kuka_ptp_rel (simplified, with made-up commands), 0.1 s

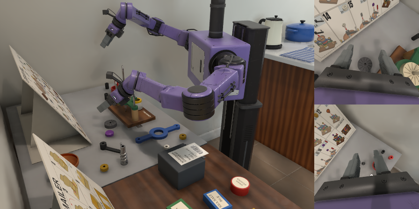R joints 106 56 102 111 -66 -125 -65, 549 -264 296, 57 -23 -79, -37 -93 0, 37. L joints 87 54 86 120 -117 -56 -114, 561 83 108, 66 -40 -64, -52 -85 0, 66. Torso joints 646. Base. Camera 489 1142 613, -13 -89 -44, -99 16 -2

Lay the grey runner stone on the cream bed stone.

L: PTP_REL {A1 -1.00, A2 -0.09, A3 -0.80, A4 -0.39, A5 -1.91, A6 1.59, A7 -0.40}
